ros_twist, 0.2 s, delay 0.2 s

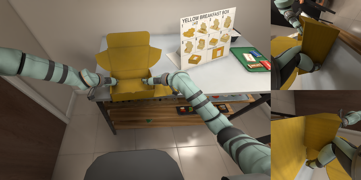R 546 -121 890, 76 9 -64, -12 99 0, 51, tips 12 8 104, 17 71 105, 3 71 105. L 533 98 880, 51 8 -85, -15 99 0, 5, tips 10 -32 103, 17 -50 103, 4 -51 105. Base. Camera 110 -6 1403, 58 -4 -81, -7 -100 1

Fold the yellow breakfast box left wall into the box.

right_twist: {linear: {x: -0.089, y: -0.011, z: 0.078}, angular: {x: 0.00, y: 0.05, z: -0.03}}
right_gripper: {position: 0.051}
right_thumb: {thumb_x: 0.000, thumb_y: 0.000, thumb_z: 0.000}
right_index: {index_x: 0.000, index_y: 0.000, index_z: 0.000}
right_middle: {middle_x: 0.000, middle_y: 0.000, middle_z: 0.000}
left_twist: {linear: {x: 0.000, y: 0.000, z: 0.000}, angular: {x: 0.00, y: 0.00, z: 0.00}}
left_gripper: {position: 0.000}
left_thumb: {thumb_x: 0.000, thumb_y: 0.000, thumb_z: 0.000}
left_index: {index_x: 0.000, index_y: 0.000, index_z: 0.000}
left_middle: {middle_x: 0.000, middle_y: 0.000, middle_z: 0.000}
cmd_vel: {linear: {x: 0.000, y: 0.000}, angular: {z: 0.00}}
